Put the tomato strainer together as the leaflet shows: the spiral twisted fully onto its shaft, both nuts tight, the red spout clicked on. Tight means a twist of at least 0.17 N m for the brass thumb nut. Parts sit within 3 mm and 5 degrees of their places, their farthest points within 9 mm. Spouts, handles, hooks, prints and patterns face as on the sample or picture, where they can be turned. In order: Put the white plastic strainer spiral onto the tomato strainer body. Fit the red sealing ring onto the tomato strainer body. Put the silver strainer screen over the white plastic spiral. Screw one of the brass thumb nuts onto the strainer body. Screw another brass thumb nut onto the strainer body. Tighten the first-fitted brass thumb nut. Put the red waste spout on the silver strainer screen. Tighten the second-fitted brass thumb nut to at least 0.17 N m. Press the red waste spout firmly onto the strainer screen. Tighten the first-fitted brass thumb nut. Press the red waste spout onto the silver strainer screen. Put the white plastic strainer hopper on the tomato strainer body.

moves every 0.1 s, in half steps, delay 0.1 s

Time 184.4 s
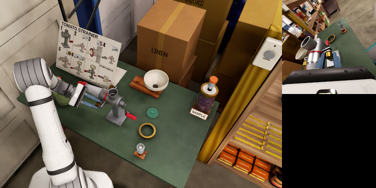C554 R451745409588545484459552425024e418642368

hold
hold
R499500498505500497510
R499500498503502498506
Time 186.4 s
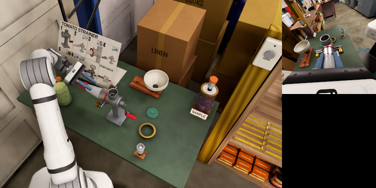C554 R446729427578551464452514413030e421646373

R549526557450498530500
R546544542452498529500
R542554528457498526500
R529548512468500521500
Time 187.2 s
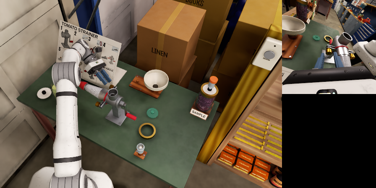C554 R461742440562547437458452423030e432672394

hold
R491490501504500500530
R477478501512500500500
R457464497522502498500
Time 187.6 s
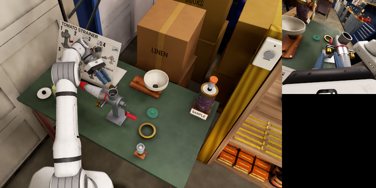C554 R460741441562548438457454422035e432672394

R441456490531502497500
R429466482541504497500
R424486475548506497500
R433512474546506497500
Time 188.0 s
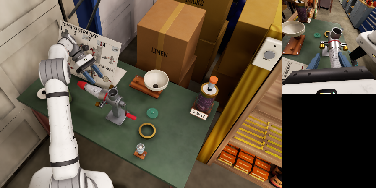C554 R447734438562561451455476414060e427659386

R446534480537504498500
R466546488525504498500
R484546494514502500500
R494540499
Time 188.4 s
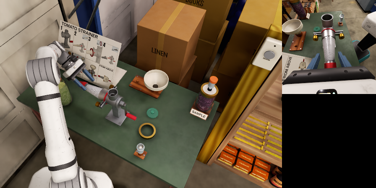C554 R437741434562570465452498412060e421651378

R497534499
R500526500
R502516499500500500468
R502506499
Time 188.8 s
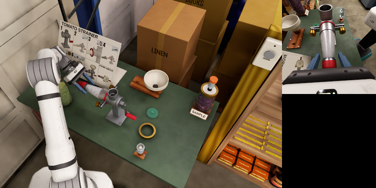C554 R436747434562571466452499412060e420653380

hold
hold
hold
hold
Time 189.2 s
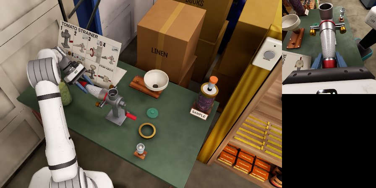C554 R437748434562571466452499412043e420653380

hold
hold
R499498498
R499496498
R499494498
R497492499
hold
R497490499
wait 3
R497488499
hold
R497486499
hold
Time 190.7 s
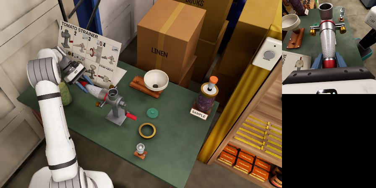C554 R437748434562571466452499412042e420653380

R499484498
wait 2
R499486498
R499490498
R499492498
R499496498
R499498498
R499500498499500498512
hold
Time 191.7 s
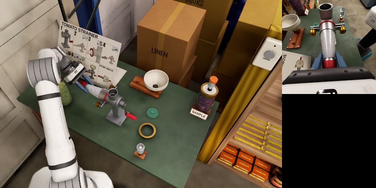C554 R437748434562571466452499412042e420653380

R499502498
hold
R500500500
R500488500
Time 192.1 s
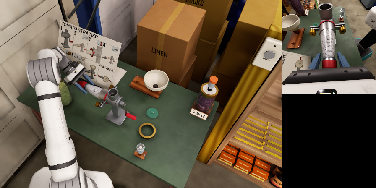C554 R436748434562570466452499412054e420653380

R502474499500500500476
R513454501498500497500
R529438508494500494500
R553444516488500489500
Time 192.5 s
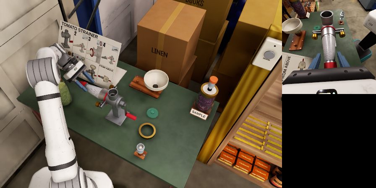C554 R438741435563569465452499412050e421651378

R572464520483500485500
R582500520482500483500
R579528515485498484500
R559534507490498488500
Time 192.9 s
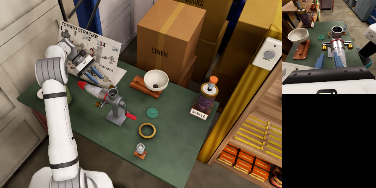C554 R453736439569558458452494413030e426655382

R536528500493500493500
R516514499
hold
hold
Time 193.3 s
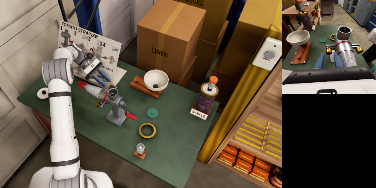C554 R460741439572553455452492413030e429661387

hold
hold
hold
R503502498
R507504496
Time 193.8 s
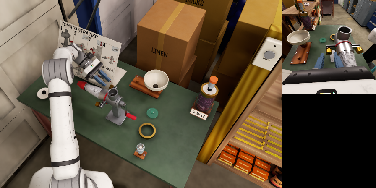C554 R460741439572553456452492413030e429660387

R512508492
R514510489
R518512488
R518512488
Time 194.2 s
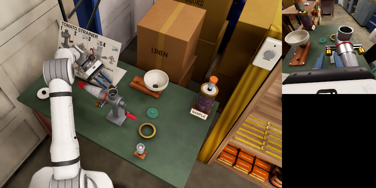C554 R463743437572553456452492413030e430660387

R513510491
R508506495499500498485
hold
R502502499
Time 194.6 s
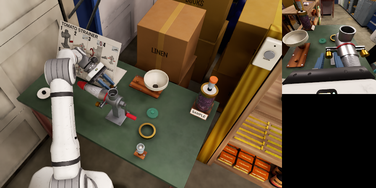C554 R465745436572552455452492413030e431660387

hold
hold
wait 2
R502500499495500503500
R500500500488500508500
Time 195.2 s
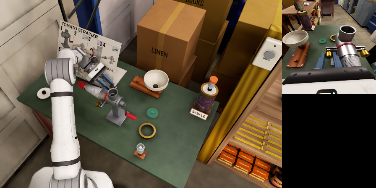C554 R465745436572552455452492413025e431660387

R500500500477500515500
R500500500464500521500
R500500500455500527500
R500500500449500528500
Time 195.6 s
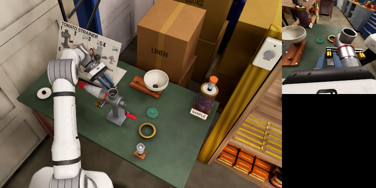C554 R465745436568551447454473416025e433663389

R500500500451500527500
R500500500458500523500
R500500500469500518500
R500500500479498511500
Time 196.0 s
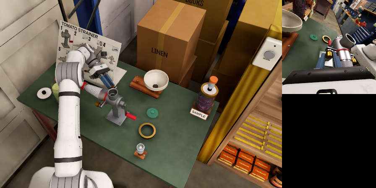C554 R465745436559543432461442429025e435673395

R500500500488498508500
hold
hold
R500500500505498497500
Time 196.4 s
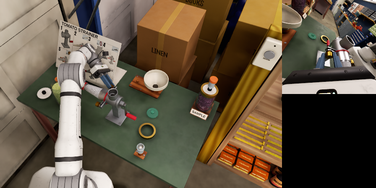C554 R465745436558541429463436433025e436676396

R500500500513498491500
R500500500530498483500
R500500500544500476500
R500500500549500473500
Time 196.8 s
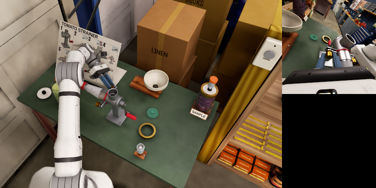C554 R465745436561545435459448425025e435673395

R500500500547500474500
R500500500537500481500
R500500500526500485500
R500500500516500492500
